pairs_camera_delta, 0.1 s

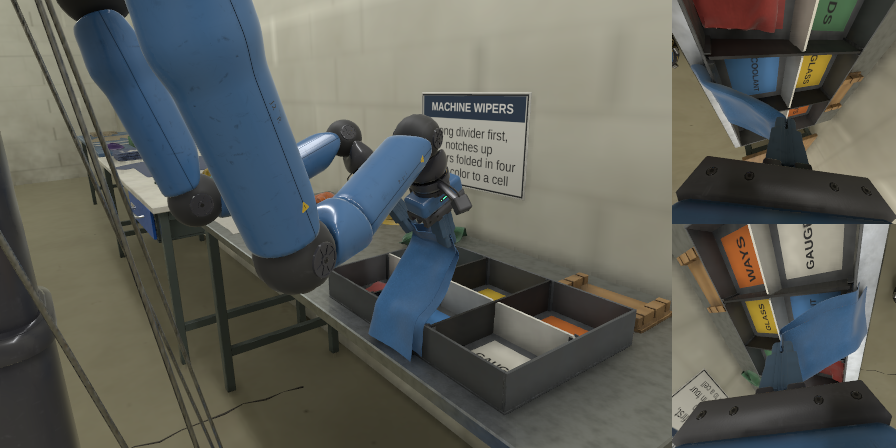R 205 25 909, 34 73 60, -76 59 -29, 3. L 151 2 1001, 61 79 3, 76 -59 29, 2. Base. Camera 512, -5 -96 -29

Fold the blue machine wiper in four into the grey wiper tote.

R: position x=+12 y=+11 z=+11 rotation rx=-1.2 ry=-0.2 rz=+0.9 grip=-2 | L: position x=+12 y=+11 z=+11 rotation rx=-0.7 ry=-0.9 rz=+1.0 grip=-2 | base forward=+0 left=+0 turn_left=+0.0
